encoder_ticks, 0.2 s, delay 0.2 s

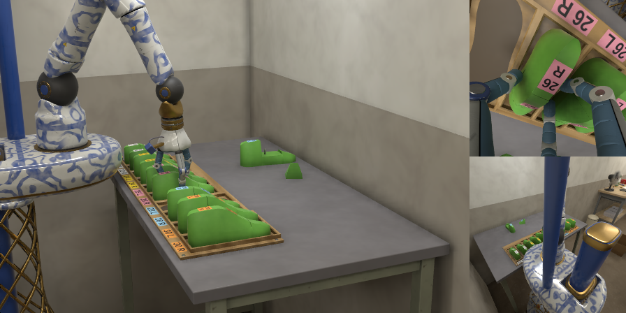R joints 49 26 11 131 -3 23 -127, 336 -207 904, 5 4 -100, -1 100 4, 47, tips 0 -46 148, 20 15 147, -19 15 148. Torso joints 590. Base. Camera -111 -1886 1456, 33 90 -27, 94 -35 -2
2608,2346,2173,3535,2009,2309,604,47,0,-46,148,20,15,147,-19,15,148,590,0,0,2048

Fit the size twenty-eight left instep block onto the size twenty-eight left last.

2650,2263,2192,3480,2024,2449,571,47,0,-44,148,20,14,147,-20,13,147,590,0,0,2048
